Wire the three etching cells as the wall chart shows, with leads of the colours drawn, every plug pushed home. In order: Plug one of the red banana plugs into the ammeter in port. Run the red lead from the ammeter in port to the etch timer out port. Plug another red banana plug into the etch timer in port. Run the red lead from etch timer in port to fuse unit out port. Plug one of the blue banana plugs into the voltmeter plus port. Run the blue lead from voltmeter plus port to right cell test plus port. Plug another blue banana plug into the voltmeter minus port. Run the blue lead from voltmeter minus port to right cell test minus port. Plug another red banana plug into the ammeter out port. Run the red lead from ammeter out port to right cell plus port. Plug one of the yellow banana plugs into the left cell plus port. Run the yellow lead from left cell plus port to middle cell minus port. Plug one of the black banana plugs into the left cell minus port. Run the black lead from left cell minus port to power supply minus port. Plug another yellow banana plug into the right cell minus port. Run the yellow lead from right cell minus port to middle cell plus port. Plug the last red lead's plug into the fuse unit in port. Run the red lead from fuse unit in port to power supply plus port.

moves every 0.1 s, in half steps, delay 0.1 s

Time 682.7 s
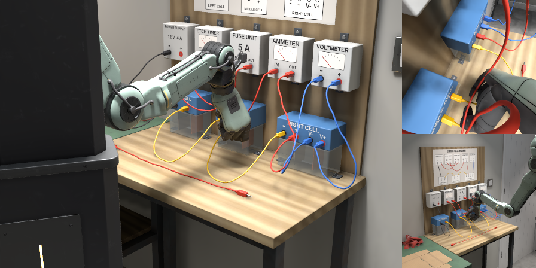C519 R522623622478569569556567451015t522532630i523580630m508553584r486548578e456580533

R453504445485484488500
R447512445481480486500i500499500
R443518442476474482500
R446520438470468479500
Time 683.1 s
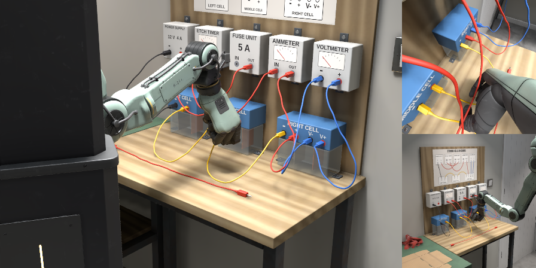C519 R512624609478578559567556451013t523534629i523579630m508553589r486548579e448586525

R464516442466466477500
R489510451464466476500
R512502459464464478500
R527496467464464480500
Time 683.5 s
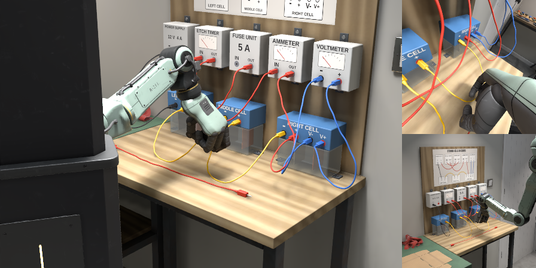C519 R505628596482593532586531460012t523534629i523578631m508553589r486548579e439589518

R535494469464464482500
R533494471462466482500
R529492475462466482500
R526492478462466482500
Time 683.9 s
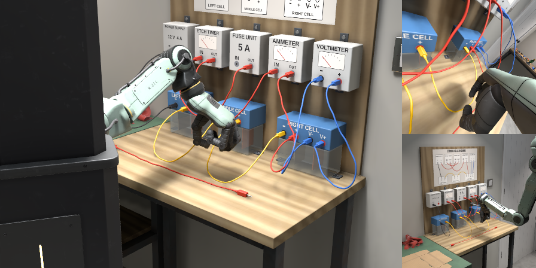C519 R512627587491600500598509480012t523534629i523578631m508553589r486548579e440589520

R524496478460466482500
R522498478460468482500
R521504472459470484500
R521508466457470484500
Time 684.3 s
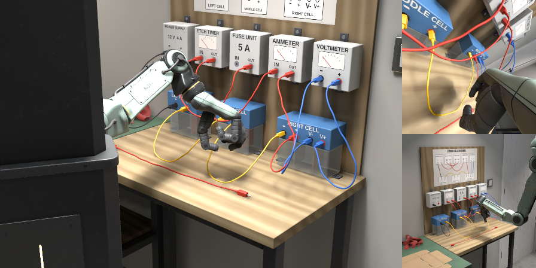C519 R519626581508595470600494505012t523534629i523578631m508553589r486548579e439589521

R524514458459470484500
R527520454463472484500
R525526452467476487500
R523526454473480489500
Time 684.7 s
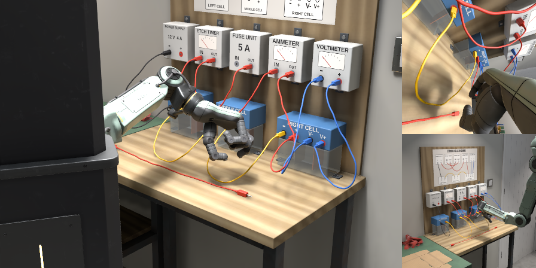C519 R525628571528580446594488531012t523534629i523578631m508553589r486548579e436590516

R516526459483486492500
R509522469492492495500
R504512482
hold
